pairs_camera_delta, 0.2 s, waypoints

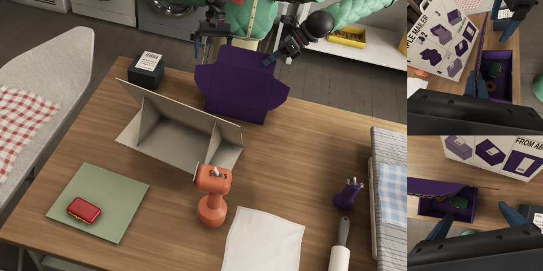R 31 -295 1392, -7 88 47, -99 1 -16, 103. L 216 -254 1313, -77 52 38, 19 -38 90, 2. Base. Camera 1060, 9 -65 -75

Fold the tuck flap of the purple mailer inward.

R: position x=-21 y=-4 z=-15 rotation rx=+0.7 ry=-6.1 rz=-6.4 grip=-1 | L: position x=+3 y=-7 z=+15 rotation rx=-9.2 ry=-2.1 rz=+0.7 grip=-2 | base forward=-1 left=+0 turn_left=+0.0
